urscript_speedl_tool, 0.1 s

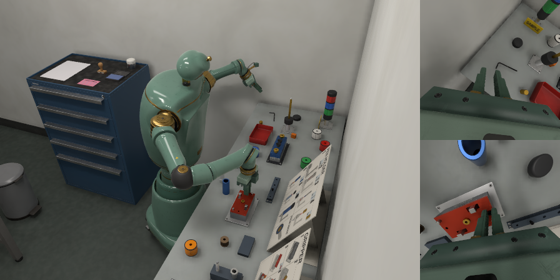R 123 1093 1106, 1 100 1, 53 -1 85, 9. L 266 1007 1890, 65 76 3, 6 -1 -100, 19. Base. Camera 1157, -2 59 81, 100 4 0

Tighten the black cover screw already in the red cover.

speedl(in_tool([0.000, 0.000, 0.000, 0.00, 0.00, 0.00]), a=5) # right
rq_move(254) # right
speedl(in_tool([0.000, 0.000, 0.000, 0.00, 0.00, 0.00]), a=5) # left
rq_move(212) # left
set_base([0.000, 0.000, 0.00])
